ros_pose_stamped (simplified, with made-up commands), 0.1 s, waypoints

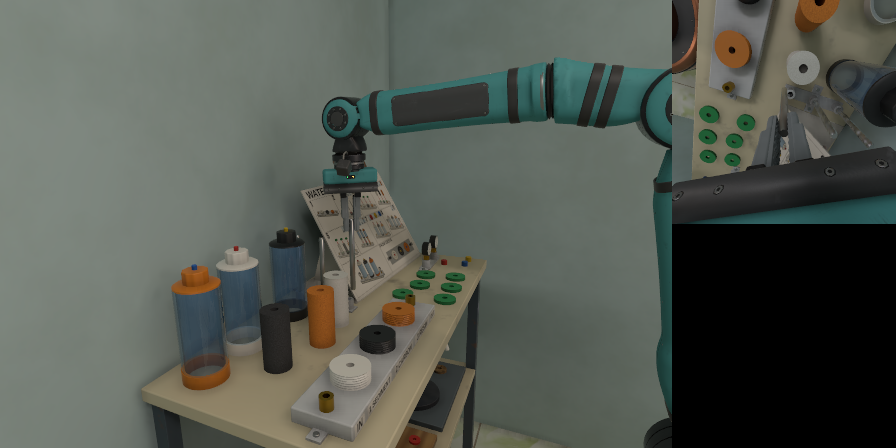R 684 123 207, 0 -1 -100, 71 70 -1, 11. Camera 119 827 421, 64 -74 -23, -76 -65 -3
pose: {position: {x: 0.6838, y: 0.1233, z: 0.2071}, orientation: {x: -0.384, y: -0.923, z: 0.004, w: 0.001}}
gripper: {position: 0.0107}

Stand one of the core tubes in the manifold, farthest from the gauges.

pose: {position: {x: 0.5900, y: 0.2051, z: 0.2200}, orientation: {x: -0.380, y: -0.925, z: 0.000, w: 0.002}}
gripper: {position: 0.0004}
